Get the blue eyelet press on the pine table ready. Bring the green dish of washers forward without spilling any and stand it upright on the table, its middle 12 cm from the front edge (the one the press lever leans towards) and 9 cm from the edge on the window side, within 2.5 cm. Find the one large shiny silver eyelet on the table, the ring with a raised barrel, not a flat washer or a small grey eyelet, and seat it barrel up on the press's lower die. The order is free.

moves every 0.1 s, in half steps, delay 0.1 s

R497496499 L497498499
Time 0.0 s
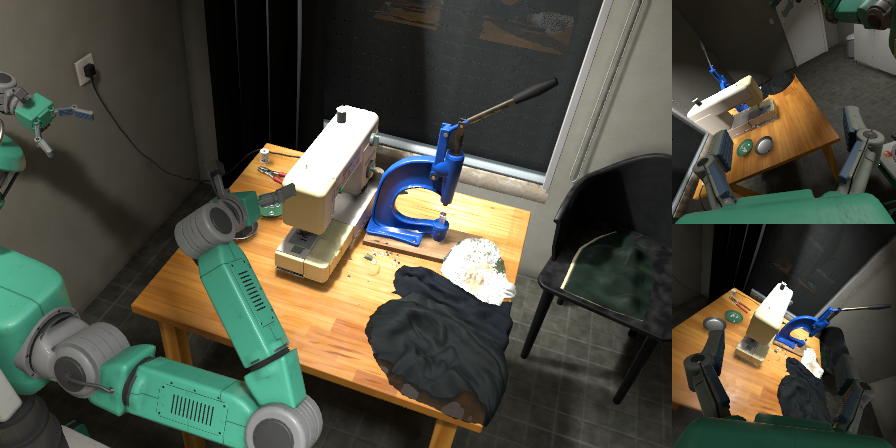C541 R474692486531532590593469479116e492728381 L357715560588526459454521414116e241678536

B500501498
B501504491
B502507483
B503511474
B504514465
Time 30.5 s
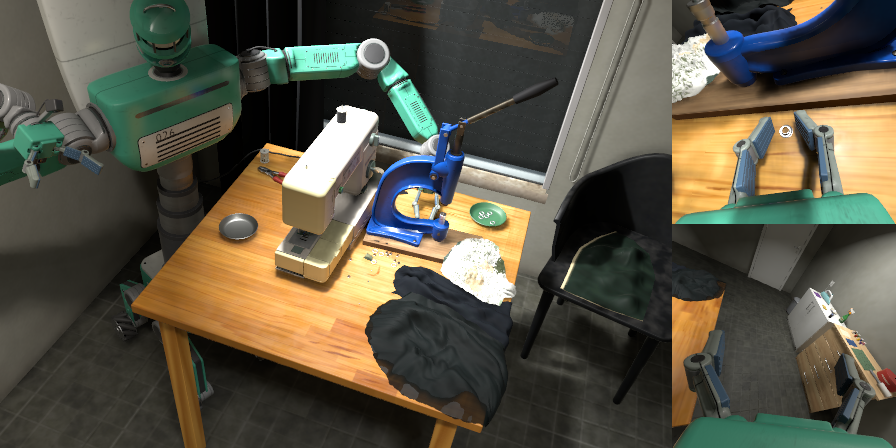C541 R383692490570532436444469423116e280728514 L581806607485557420402500518028e537726698

hold
hold
hold
hold
L498496501499500498497
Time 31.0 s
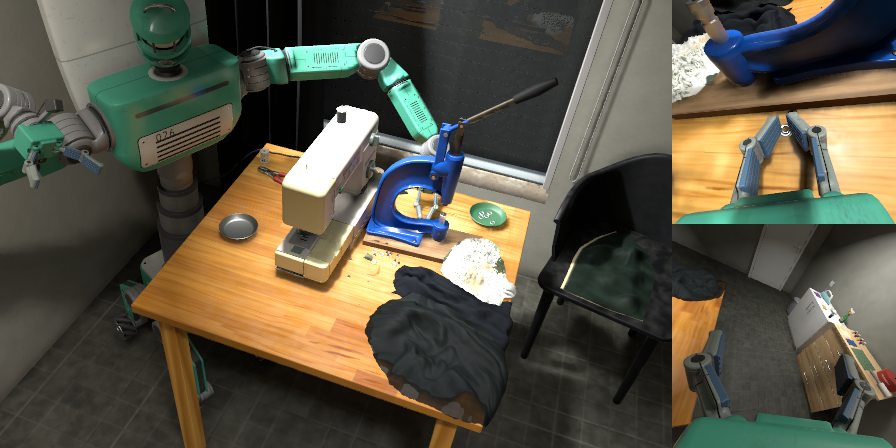C541 R383692490570532436444469423116e280728514 L581806607485557420402500518009e537726698

hold
hold
hold
L500484500
L501470497
L504446495
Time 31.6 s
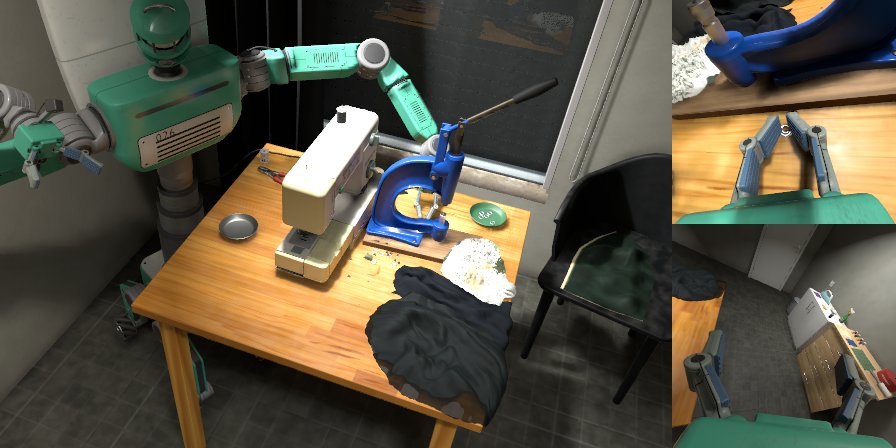C541 R383692490570532436444469423116e280728514 L581805607485557419402500518009e537725699

L507428493
L515414486
L519414478
L528420470
L533432467
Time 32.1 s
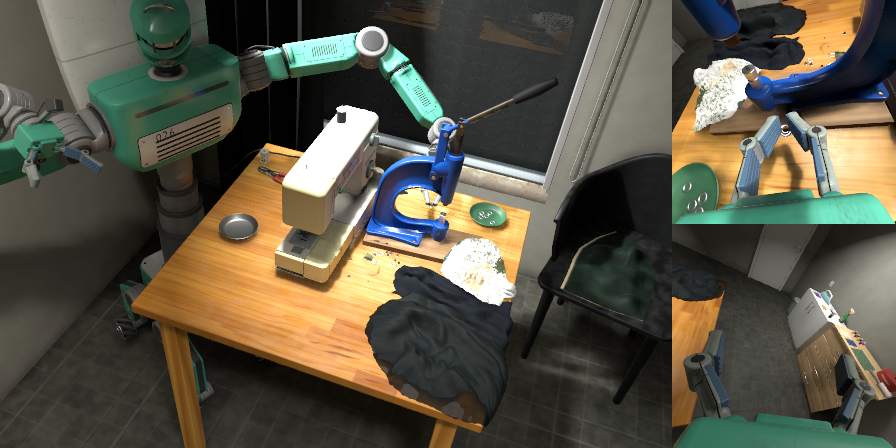C541 R383692490570532436444469423116e280728514 L585785603486557419402500518009e536715696

L529452472
L520468480
L509484492
L502492499
hold
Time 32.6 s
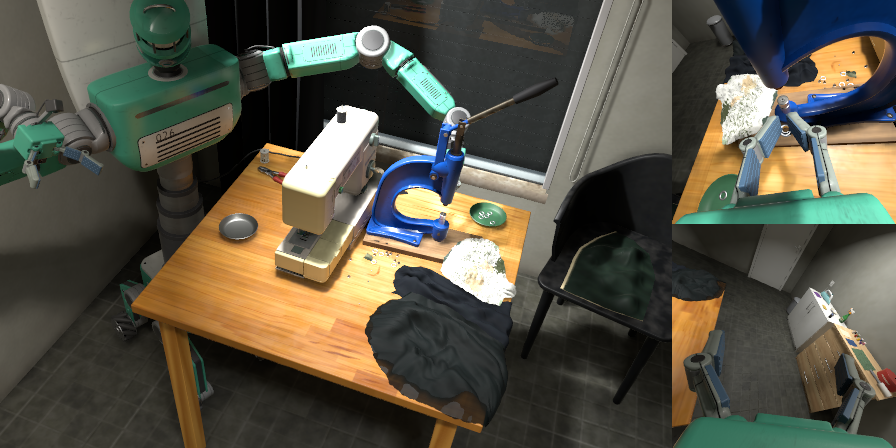C541 R383692490570532436444469423116e280728514 L591776597485557419402500518009e537713689

hold
L496498493
L495498484
L493500471e504508476
L491500460e504508469
L489500453e504506462
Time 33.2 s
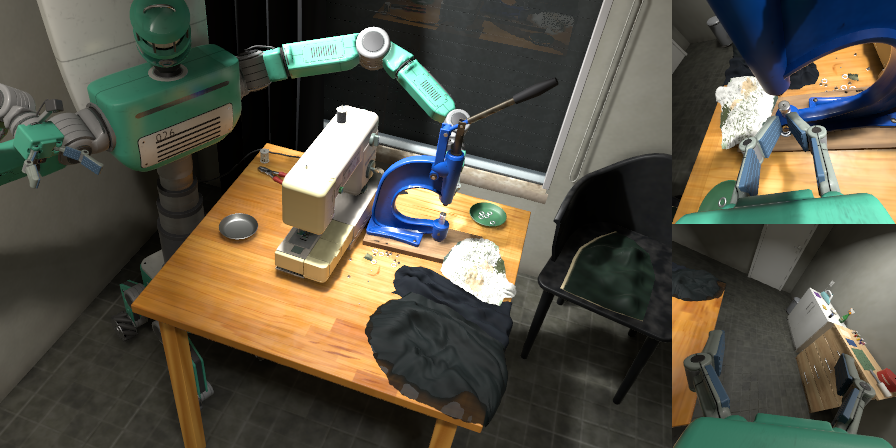C541 R383692490570532436444469423116e280728514 L590777593485557419402500518009e537713685

L490498452e503506460
L491502468
L496504486
L498502497
hold
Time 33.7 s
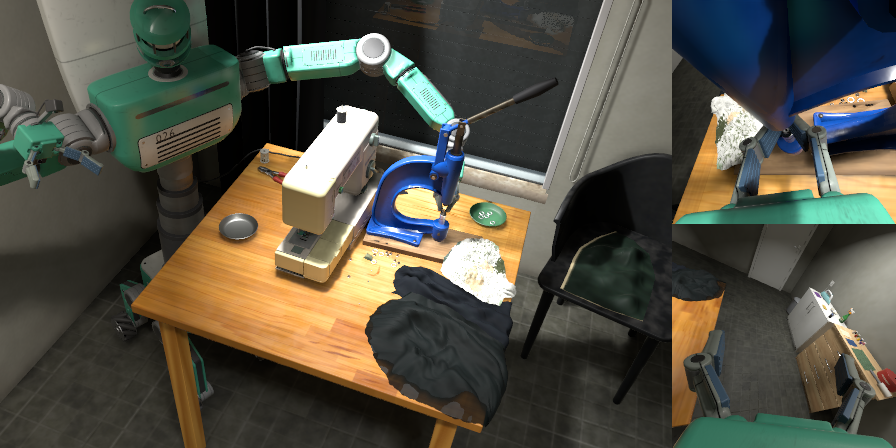C541 R383692490570532436444469423116e280728514 L589778584485557419402500518009e538714680

hold
hold
L499498503
L499502503
L499504503
L499504503
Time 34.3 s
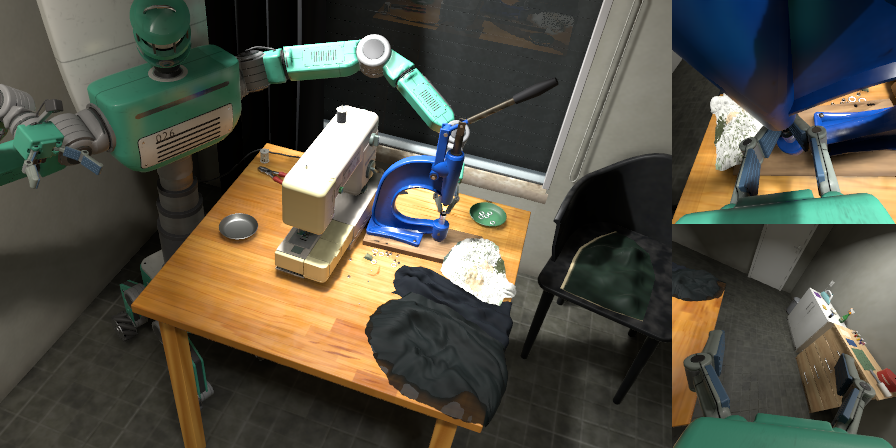C541 R383692490570532436444469423116e280728514 L589779584485557419402500518009e538715680

hold
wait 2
L499498503501500502514
hold
L498496501
L497496502
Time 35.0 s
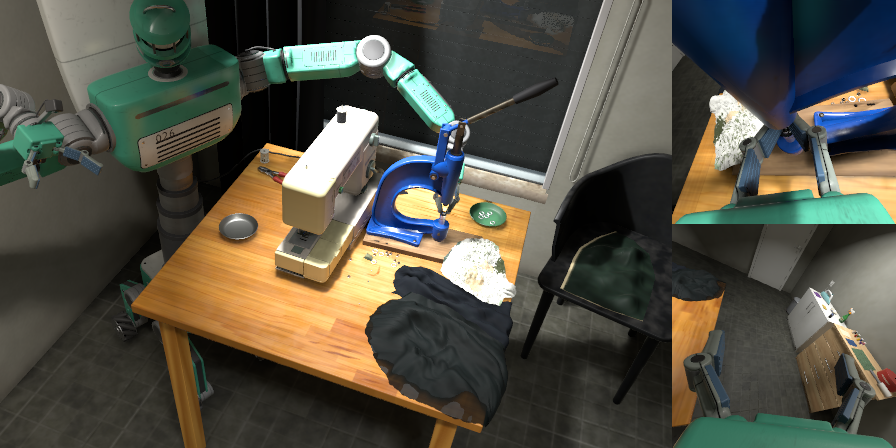C541 R383692490570532436444469423116e280728514 L589779584485557419402499518023e538715680

hold
L499496503
L500494504
L500490512
L502486529
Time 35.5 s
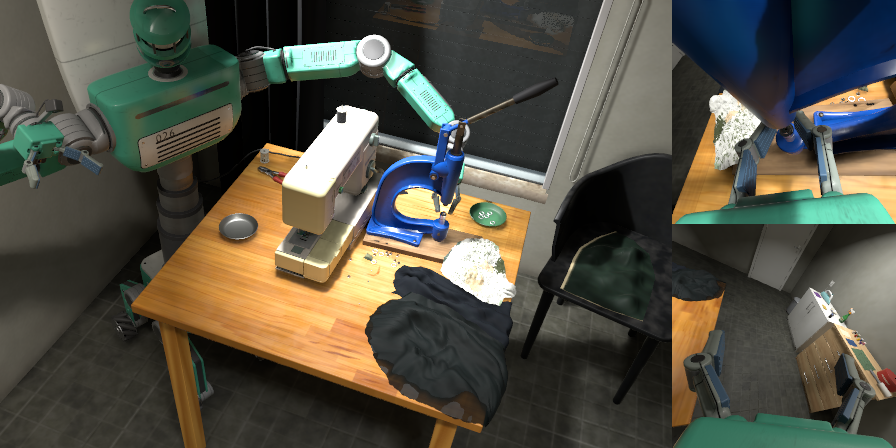C541 R383692490570532436444469423116e280728514 L589779585485557420402499518023e538715681

L506482546
L510482567
L513484584
L514484593
L513482587
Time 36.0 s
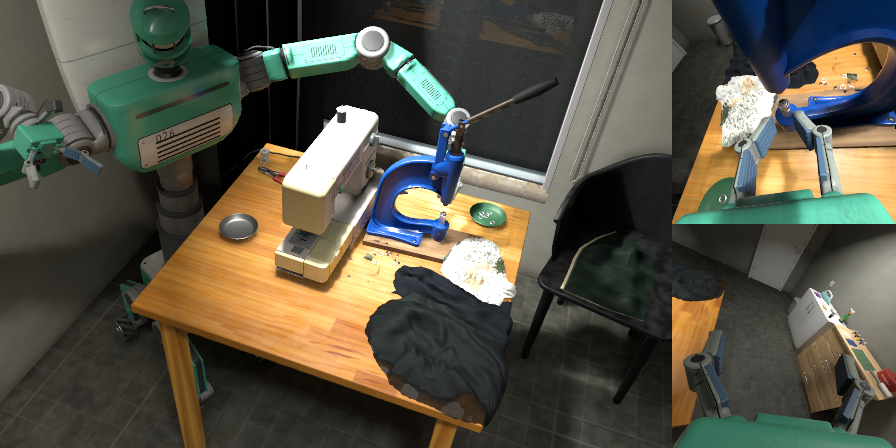C541 R383692490570532436444469423116e280728514 L592775601485557419402500518023e536713694

L509484566
L505488542
L501494521
L500496507
hold
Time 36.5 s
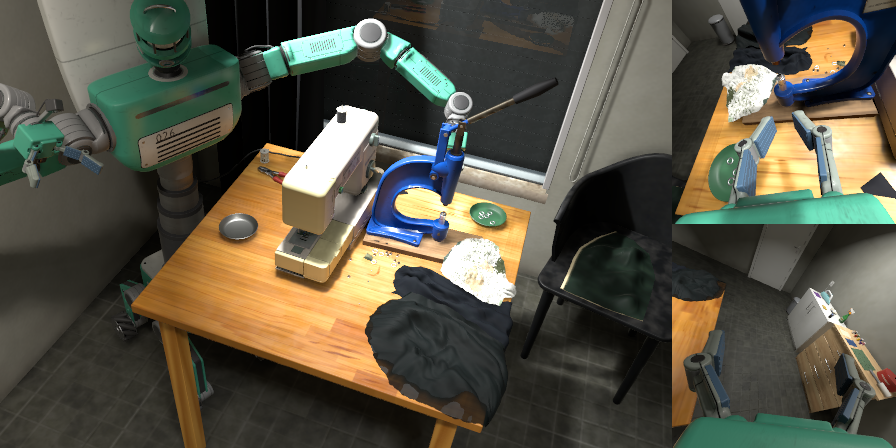C541 R383692490570532436444469423116e280728514 L594773614485557419402500518023e535712700

hold
hold
hold
L497496499
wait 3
L496504493
L494516487
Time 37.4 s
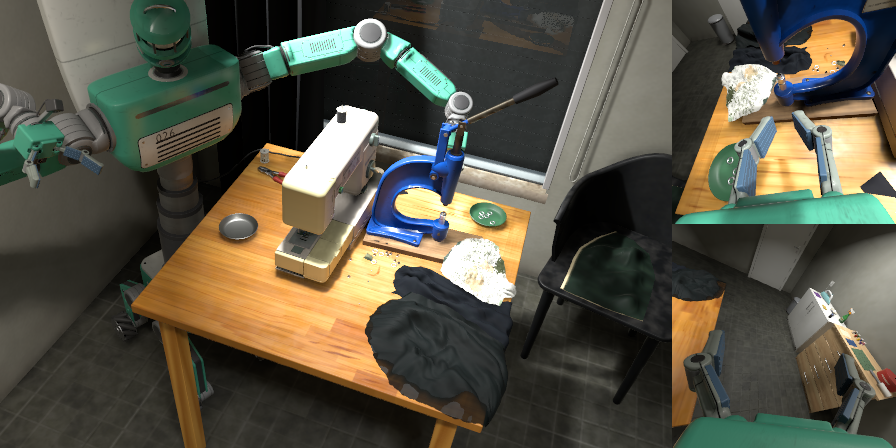C541 R383692490570532436444469423116e280728514 L594773613485557419402499518023e535712700

L492532477
L491544468
L491554460
L490558459
L491556460
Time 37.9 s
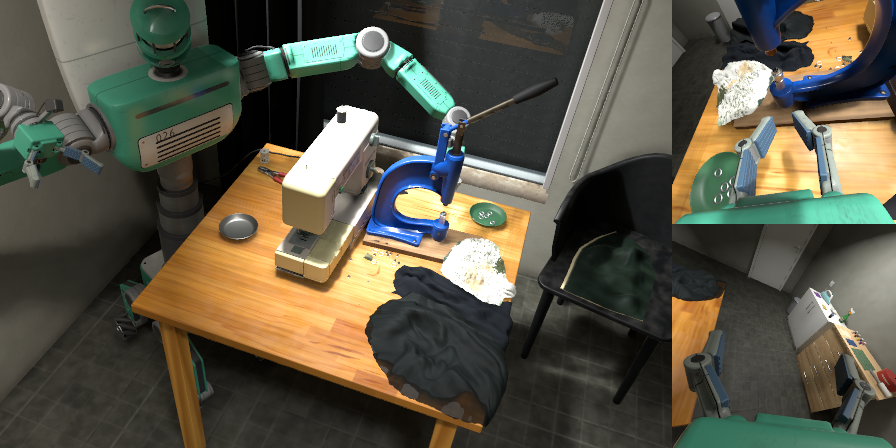C541 R383692490570532436444469423116e280728514 L592785605485557420402499518023e537718692

L492550465
L494536473e504530476
L495522484
L497508495
hold
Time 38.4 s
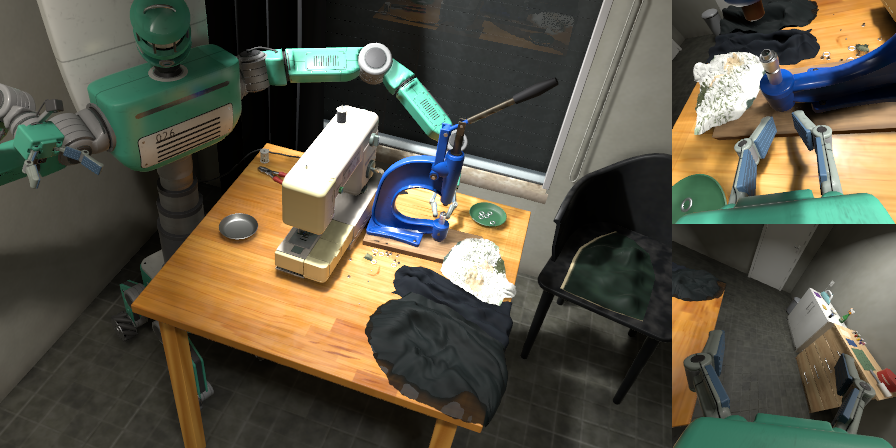C541 R383692490570532436444469423116e280728514 L591796598485557420402499518023e539725686

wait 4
L499496503
hold
hold
hold
L498484501
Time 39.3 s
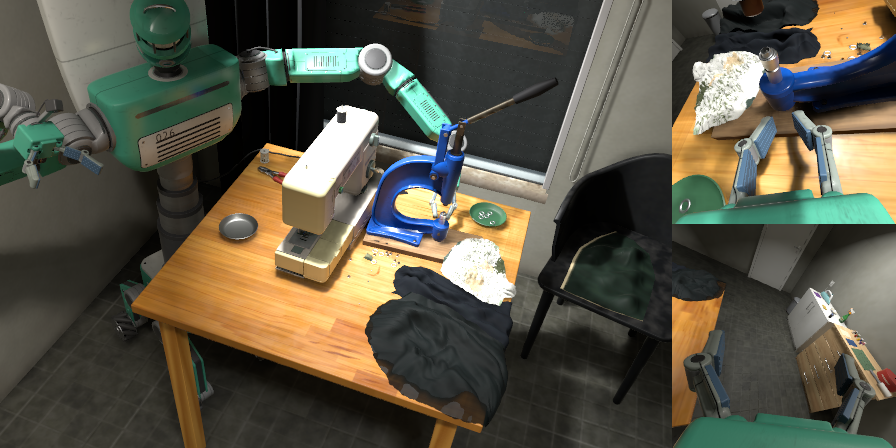C541 R383692490570532436444469423116e280728514 L591796598485557419402499518023e539724686

L498466501
L497440499
L495424496
L495426484
L492440469
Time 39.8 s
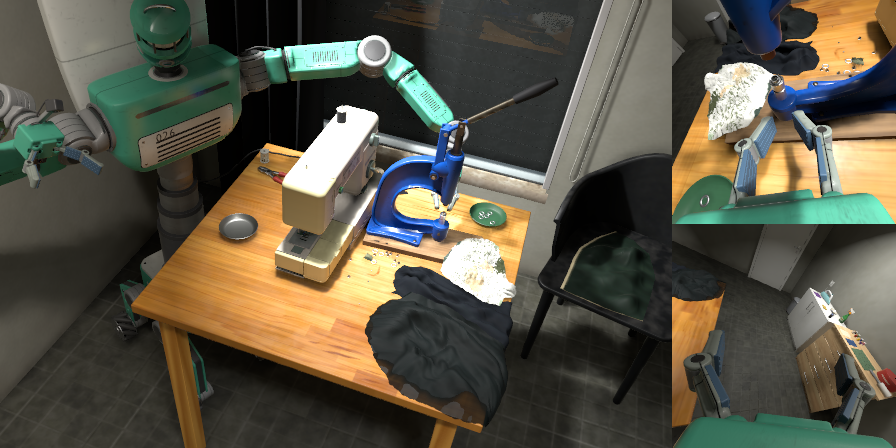C541 R383692490570532436444469423116e280728514 L591783597485557419402500518023e537716688

L491468456
L489492453
L490502459
L492502469499500498500
L494500483
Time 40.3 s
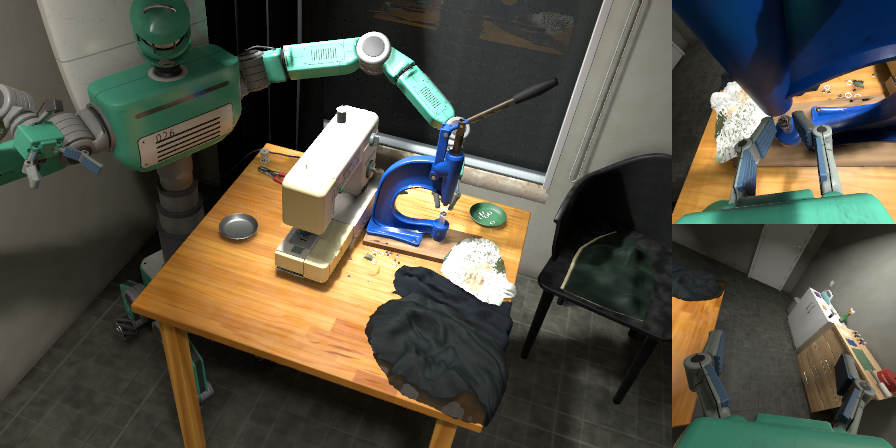C541 R383692490570532436444469423116e280728514 L589779586485557420402500518023e538714681

L496498491
hold
hold
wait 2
L501498502
hold
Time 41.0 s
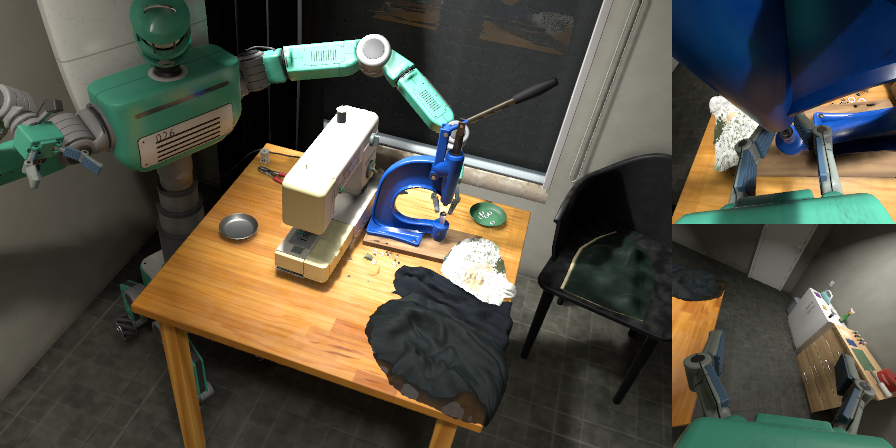C541 R383692490570532436444469423116e280728514 L588779584485557419402500518023e538714679

hold
L498496501
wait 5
L498496501500500500485
hold
hold
hold
hold
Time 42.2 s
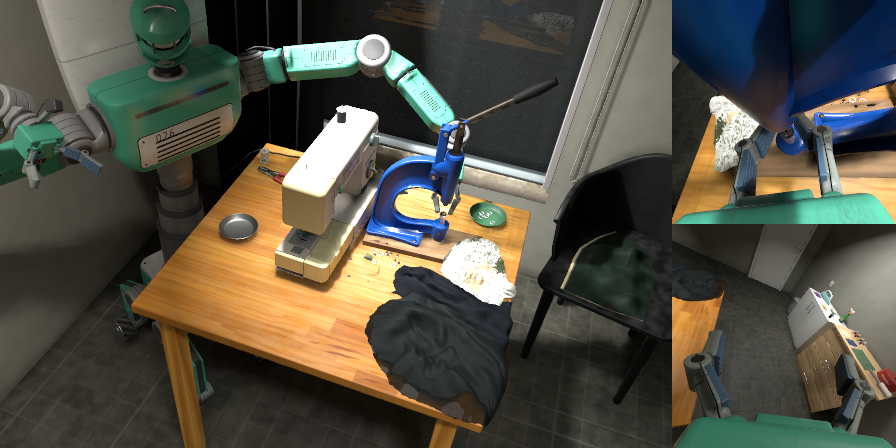C541 R383692490570532436444469423116e280728514 L588779584485557419402500518014e538714679

hold
L497496502500500500497
hold
L499496503
hold
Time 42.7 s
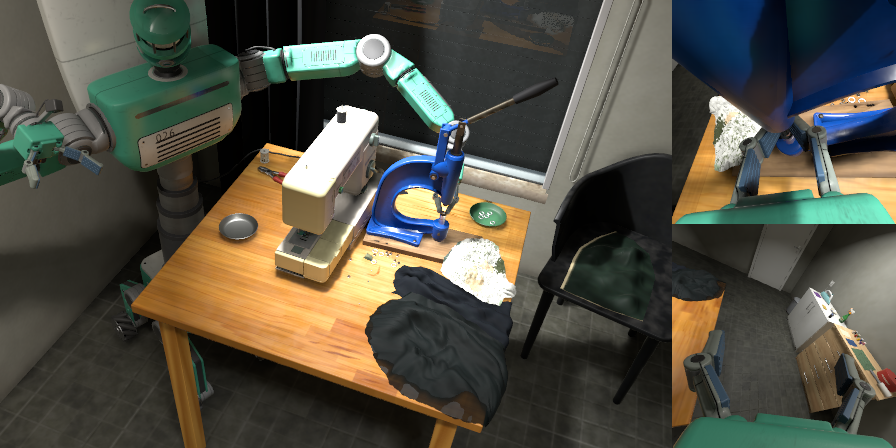C541 R383692490570532436444469423116e280728514 L588779584485557419402500518009e538714679

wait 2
L497496499
hold
L497494499
hold
L498496501
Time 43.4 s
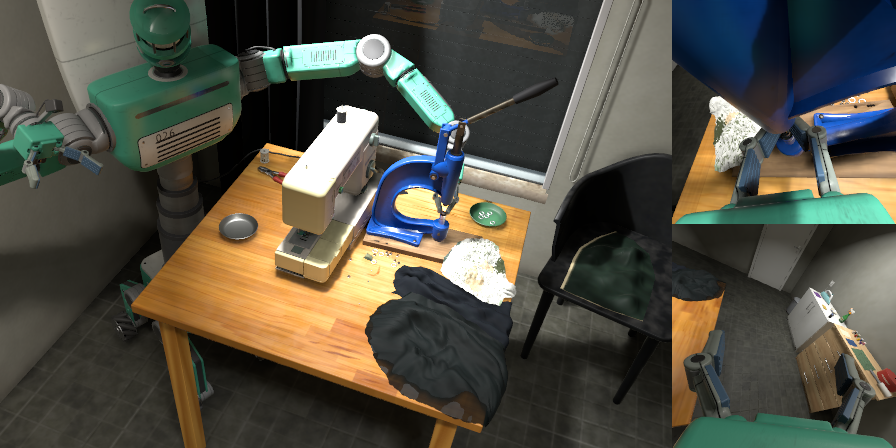C541 R383692490570532436444469423116e280728514 L588779583485557419402500518009e538714679

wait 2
L499498503
L499500503
hold
L498502501
hold
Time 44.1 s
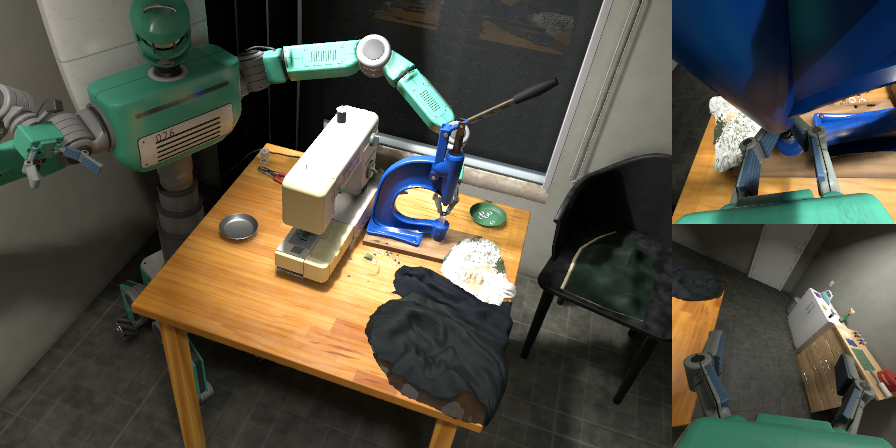C541 R383692490570532436444469423116e280728514 L588779583485557419402500518009e538714679

hold
hold
L498498501500500500514
L498496501
hold
hold
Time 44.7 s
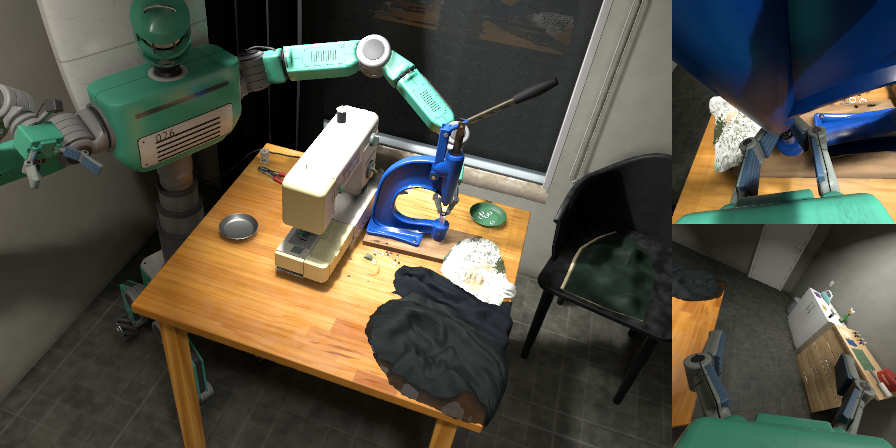C541 R383692490570532436444469423116e280728514 L588779583485557419402500518009e538714679

hold
L499496503
L500494507
L501490513
L504486528
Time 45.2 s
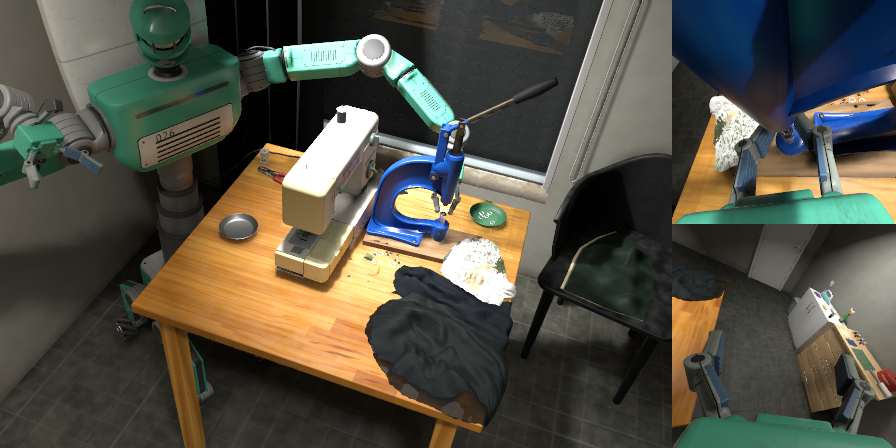C541 R383692490570532436444469423116e280728514 L589779584485557419402500518023e538714680

L506484546
L508484568
L513482584
L515482590
L513482587e491504556
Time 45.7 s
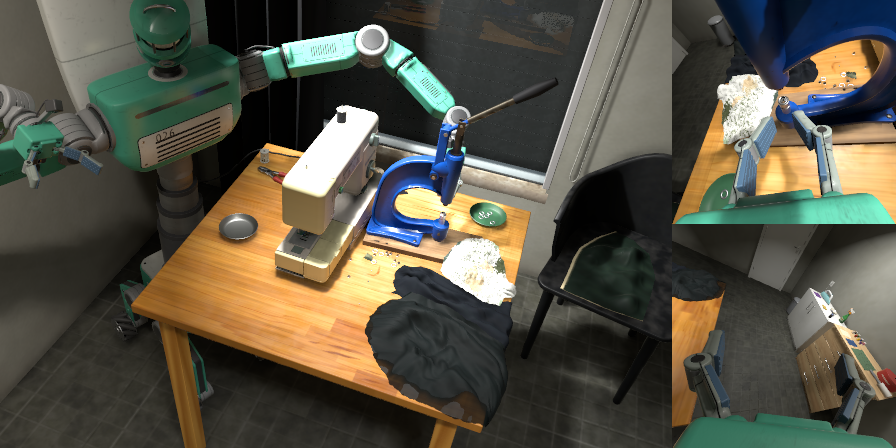C541 R383692490570532436444469423116e280728514 L592775602486557419402500518023e536712693

L510486567
L506490543
L501492521
hold
hold
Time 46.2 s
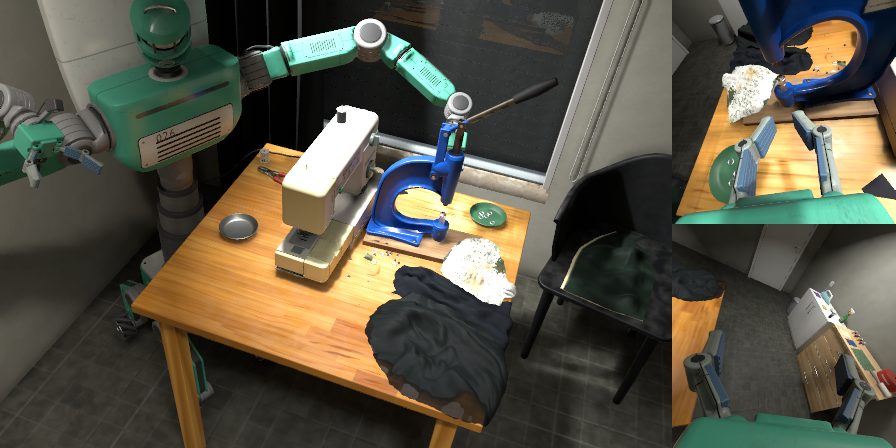C541 R383692490570532436444469423116e280728514 L594773613485557419402500518023e535712700

hold
hold
hold
L497496499
hold
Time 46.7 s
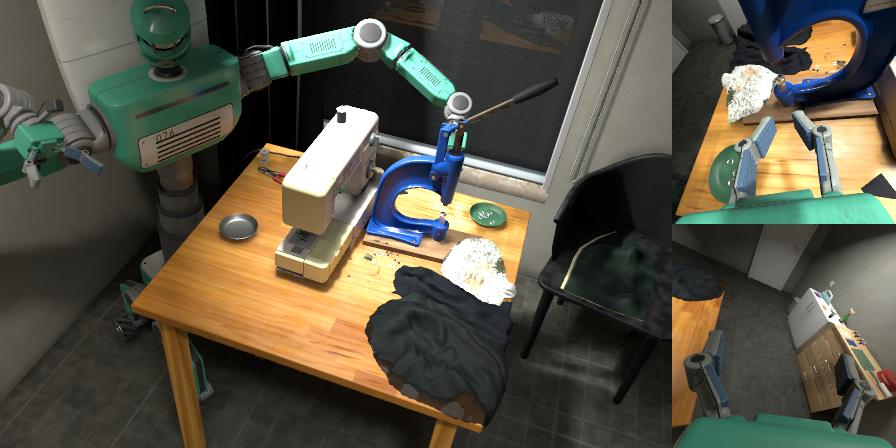C541 R383692490570532436444469423116e280728514 L594773613485557419402500518023e535712700

hold
hold
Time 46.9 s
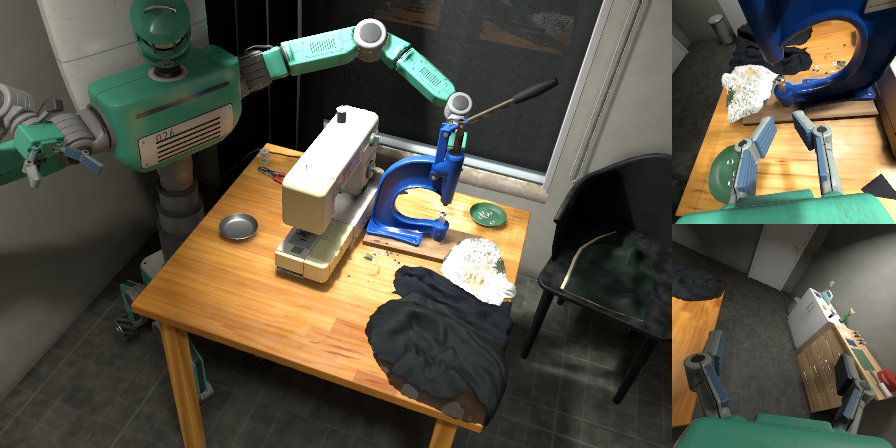C541 R383692490570532436444469423116e280728514 L594773613485557419402500518023e535712700

hold
hold
hold
hold
hold
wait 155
done
